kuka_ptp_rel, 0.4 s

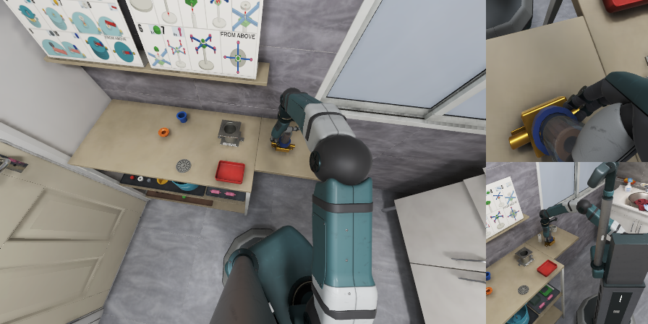R joints -63 53 68 59 -107, 371 530 83, 59 -11 -80, -78 15 -60, 96, tips 14 -24 118, 23 97 127, 2 94 127. Torso joints 628. Base. Head 61 64. Camera -34 230 739, 21 39 -90, 88 -48 0

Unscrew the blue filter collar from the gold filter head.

PTP_REL {A1 0.32, A2 -3.45, A3 6.05, A4 -2.52, A5 -46.56}
GRIP(89.7)
SET_base({forward 0.3, left 0.0, turn_left -0.21})
